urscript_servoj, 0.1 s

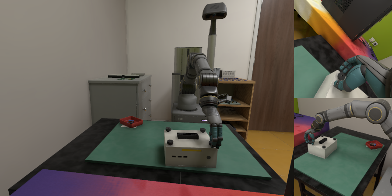R joints -8 42 -5 69 1 31 4, 667 57 760, 1 0 -100, 100 2 1, 33, tips 12 18 104, 20 64 105, 4 64 105. Torso joints 337. Base. Camera 1182 -65 1010, -96 -19 -21, -20 98 0
servoj([-0.1369, 0.7387, -0.0852, 1.2074, 0.0229, 0.5474, 0.0613])
rq_move(152)
set_thumb([0.012, 0.018, 0.104])
set_index([0.020, 0.064, 0.105])
set_middle([0.004, 0.064, 0.105])
set_torso([0.337])
set_base([0.000, 0.000, 0.0000])

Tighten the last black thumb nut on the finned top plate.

servoj([-0.1372, 0.7256, -0.0849, 1.2020, 0.0225, 0.5668, 0.0598])
rq_move(117)
set_thumb([0.013, 0.010, 0.104])
set_index([0.020, 0.069, 0.105])
set_middle([0.005, 0.070, 0.105])
set_base([0.000, 0.000, 0.0003])
